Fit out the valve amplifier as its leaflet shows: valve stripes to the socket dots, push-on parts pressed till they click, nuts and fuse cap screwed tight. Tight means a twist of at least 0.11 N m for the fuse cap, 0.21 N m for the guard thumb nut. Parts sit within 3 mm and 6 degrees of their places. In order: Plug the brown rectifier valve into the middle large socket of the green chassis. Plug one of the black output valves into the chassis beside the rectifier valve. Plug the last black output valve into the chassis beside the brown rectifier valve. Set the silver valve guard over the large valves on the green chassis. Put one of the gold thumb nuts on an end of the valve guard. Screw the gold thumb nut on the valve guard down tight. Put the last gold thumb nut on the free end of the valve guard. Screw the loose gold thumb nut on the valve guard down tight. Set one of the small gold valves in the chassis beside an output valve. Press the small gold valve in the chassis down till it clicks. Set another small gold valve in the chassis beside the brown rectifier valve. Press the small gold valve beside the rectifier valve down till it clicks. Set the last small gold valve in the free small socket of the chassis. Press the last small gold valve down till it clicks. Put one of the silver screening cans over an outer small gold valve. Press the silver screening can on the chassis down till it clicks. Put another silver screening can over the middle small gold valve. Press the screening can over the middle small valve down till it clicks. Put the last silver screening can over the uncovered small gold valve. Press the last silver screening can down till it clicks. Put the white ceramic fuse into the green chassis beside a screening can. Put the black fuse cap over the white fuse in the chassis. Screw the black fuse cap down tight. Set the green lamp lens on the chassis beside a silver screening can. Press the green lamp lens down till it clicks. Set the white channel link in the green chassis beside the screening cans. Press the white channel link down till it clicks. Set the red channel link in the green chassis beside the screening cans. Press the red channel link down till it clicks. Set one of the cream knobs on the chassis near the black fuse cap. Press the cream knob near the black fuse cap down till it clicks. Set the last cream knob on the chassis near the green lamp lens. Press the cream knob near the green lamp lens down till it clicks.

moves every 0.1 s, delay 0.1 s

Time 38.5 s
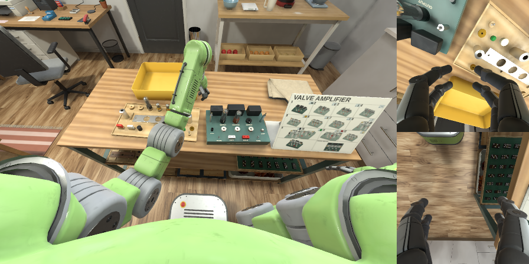C559 R652646272500600500502500600126t518426647i518574647m482574647r482426647e581608252 L498622379497598520407504464041t518529646i518472646m482472647r482528647e474597303

L446500514503515501500
L446500514503515500500
L446500514503515501500
L447501514503515501500
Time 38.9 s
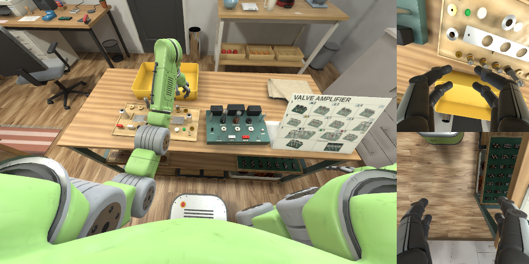C559 R652646272500600500502500600126t518426647i518574647m482574647r482426647e581608252 L475622386502597524401505486041t518529646i518472646m482472647r482528647e462599305

L447502514504515501500
L447503514504515501500
L446504514504515501500
L447505514504515501500
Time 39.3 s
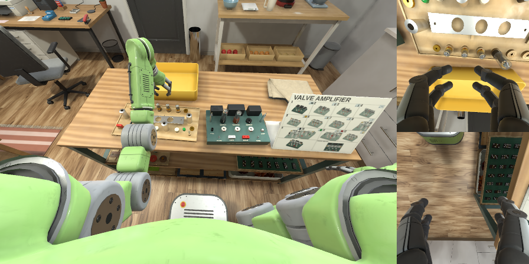C559 R652646272500600500502500600126t518426647i518574647m482574647r482426647e581608252 L452623393507596527401504510041t518529646i518472646m482472647r482528647e450599308

L448508513505514502500
L454513511505512502500
L463516509504510501500
L479511505502506501500
